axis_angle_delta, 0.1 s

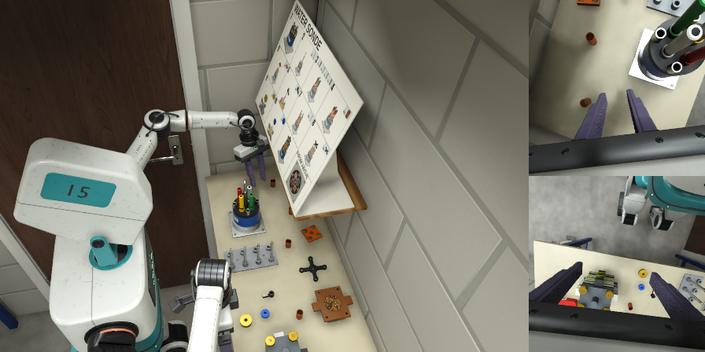R 295 -195 262, 0 0 -100, 0 100 0, 128. L 540 428 94, 10 -25 -96, -91 -42 1, 38. Base. Camera 280 -642 1254, 18 67 -72, 97 -25 1

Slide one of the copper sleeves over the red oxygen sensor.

right position: 0.0 0.0 0.0
left position: 3.1 1.7 -2.3; rotation: -0.13 -0.10 0.99 15.2
